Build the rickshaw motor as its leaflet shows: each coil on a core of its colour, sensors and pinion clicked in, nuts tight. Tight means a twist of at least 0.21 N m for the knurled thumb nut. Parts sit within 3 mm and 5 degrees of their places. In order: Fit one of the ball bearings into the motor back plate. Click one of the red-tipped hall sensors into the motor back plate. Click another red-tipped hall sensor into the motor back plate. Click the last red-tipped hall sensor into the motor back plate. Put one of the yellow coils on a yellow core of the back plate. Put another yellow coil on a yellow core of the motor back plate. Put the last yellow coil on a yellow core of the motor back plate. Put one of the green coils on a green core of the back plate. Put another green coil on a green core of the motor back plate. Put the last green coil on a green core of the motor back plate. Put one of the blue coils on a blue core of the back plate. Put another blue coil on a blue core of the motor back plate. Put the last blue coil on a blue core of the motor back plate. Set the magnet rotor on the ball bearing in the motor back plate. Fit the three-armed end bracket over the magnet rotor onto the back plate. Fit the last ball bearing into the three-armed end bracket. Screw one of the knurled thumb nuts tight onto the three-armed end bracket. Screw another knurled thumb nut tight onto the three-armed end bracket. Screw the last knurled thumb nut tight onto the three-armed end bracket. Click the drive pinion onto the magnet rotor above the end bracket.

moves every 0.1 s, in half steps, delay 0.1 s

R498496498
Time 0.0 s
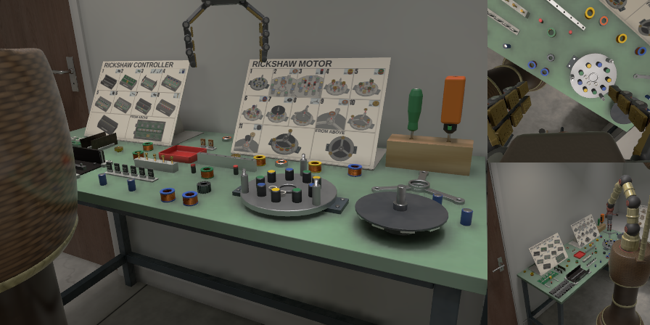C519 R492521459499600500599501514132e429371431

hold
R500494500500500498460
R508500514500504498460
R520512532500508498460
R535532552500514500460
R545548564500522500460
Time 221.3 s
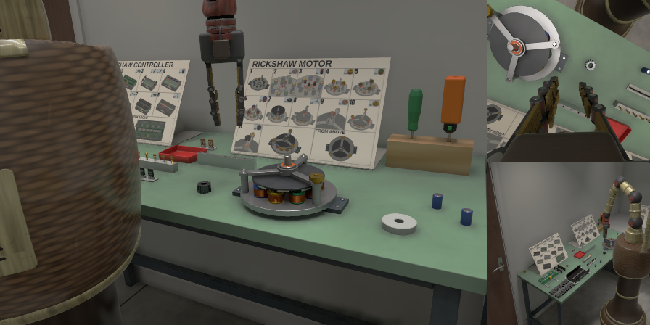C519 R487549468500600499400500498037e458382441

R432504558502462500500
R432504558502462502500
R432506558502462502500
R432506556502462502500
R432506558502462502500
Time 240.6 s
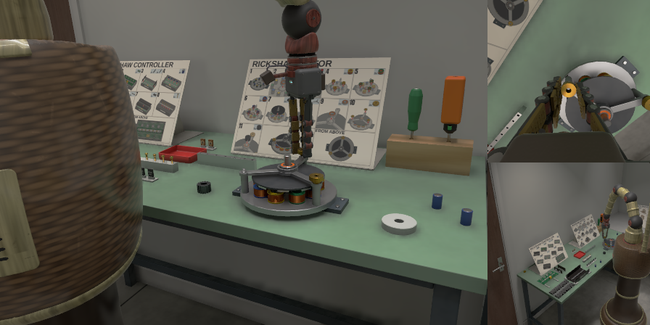C519 R531570467501600500505500400026e486408442

R494496499502610502500
R496496499502610500500
R496494499502610500500
R496494499502610500490
R496494499502610500500
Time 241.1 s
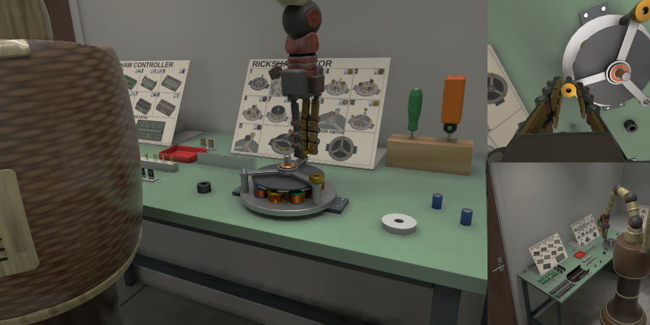C519 R531570467500600500417500445026e486408442

R496494499502610500500
R496494499502610498500
R496494499502610498500
R498494500500610500500
R498494500500602500510
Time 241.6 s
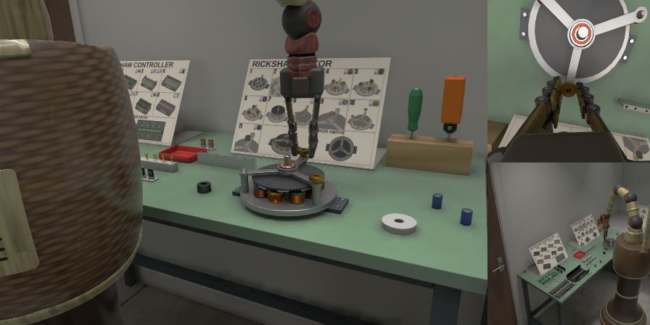C519 R531570467500600500406500534025e486408442

R498494500502562500507
hold
R498494500500502500500
hold
hold
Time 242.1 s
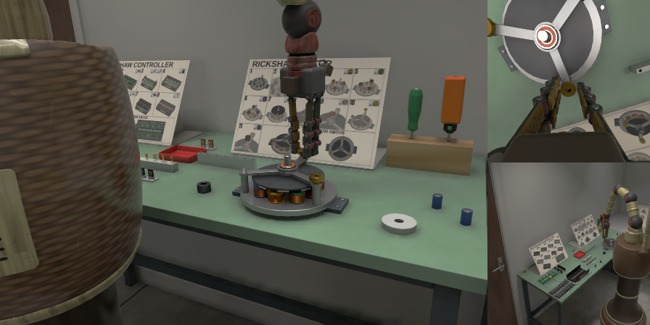C519 R531569467500600500432500574033e486408442

hold
hold
hold
hold
R498496498500454500500
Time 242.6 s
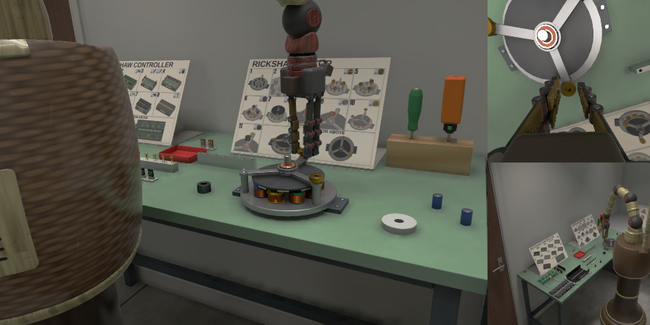C519 R531569468500600500432500574033e486408442

R498496498500408500500
R498496498500392500500
R498496498500390500500
R498496498500390500500
R498498498500390500500
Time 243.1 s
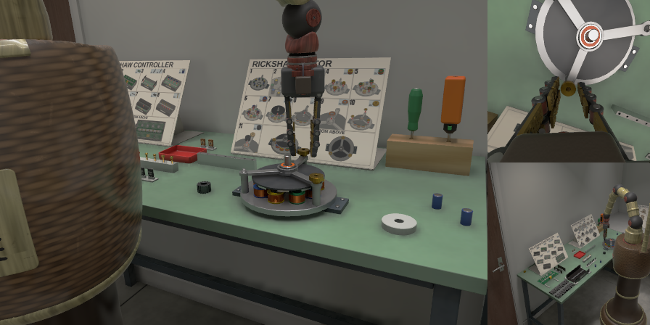C519 R531569468500600500400500498033e486408442

R498498498500390500500
R498496498500390500500
R498496498500390500500
R498496498500390500500
R498496498500390500500
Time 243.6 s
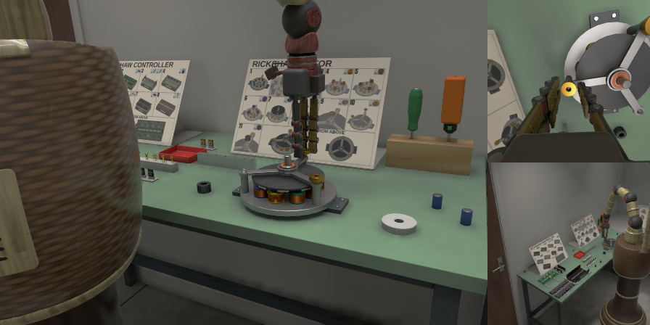C519 R531570468500600500460500408033e486408442

R498496498500390500500
R498496498500390500500
R498496498500390500500
R498496498500390500500
R498498498500390498500
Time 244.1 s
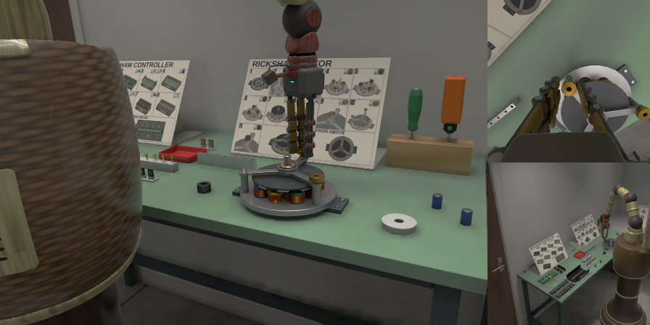C519 R531569467500600500550500413033e486408442

R498498498500390498500
R496496497498390500500
R498496498498390500500
R498496500500390500500
R498496498500390500500
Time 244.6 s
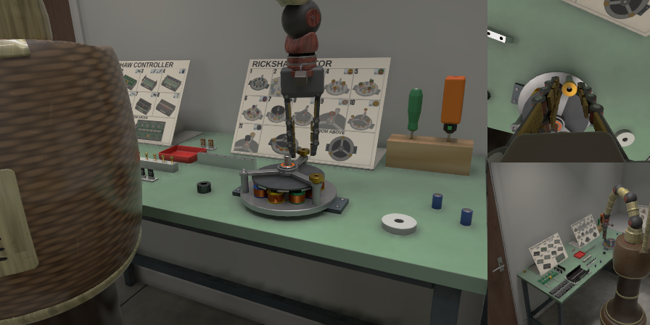C519 R531570467500600500600500499033e486408442

R498496498500390500500
R498496498500390500500
R498496498500390498500
R498496498500390498500
R498498498500390500500
